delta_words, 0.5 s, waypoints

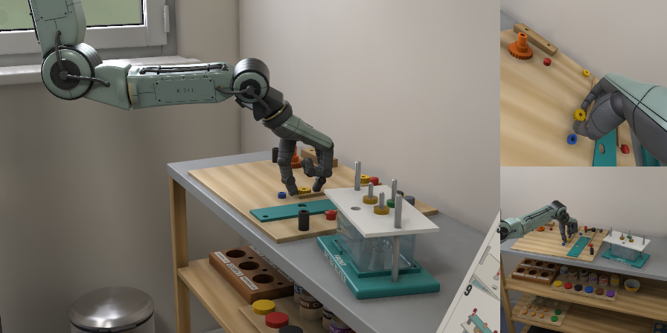R 109 448 1394, 0 100 0, 95 0 32, 18, tips 20 30 148, 20 83 150, 8 52 89, -13 49 80. Camera 477, 0 28 96, 100 1 0

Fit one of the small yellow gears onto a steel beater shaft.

R right 0 close 8t500506500i500495500m500500500r500500500
